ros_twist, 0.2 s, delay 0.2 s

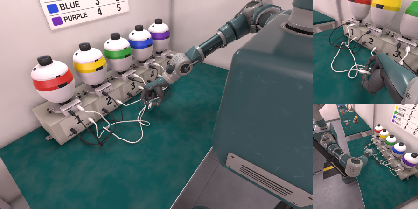R 465 -132 65, -16 44 -88, 95 32 -1, 0, tips 18 35 106, 21 56 108, 7 45 63, -10 43 57, -22 42 51. Base. Camera 63 287 538, 51 -59 -62, -77 -64 -3

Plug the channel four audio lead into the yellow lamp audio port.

twist: {linear: {x: 0.063, y: 0.062, z: 0.047}, angular: {x: -0.06, y: 0.27, z: -1.18}}
gripper: {position: 0.000}
thumb: {thumb_x: 0.004, thumb_y: 0.016, thumb_z: -0.011}
index: {index_x: 0.003, index_y: -0.014, index_z: -0.012}
middle: {middle_x: 0.000, middle_y: 0.000, middle_z: 0.000}
ring: {ring_x: 0.000, ring_y: 0.000, ring_z: 0.000}
little: {little_x: 0.000, little_y: 0.000, little_z: 0.000}
cmd_vel: {linear: {x: 0.000, y: 0.000}, angular: {z: 0.00}}
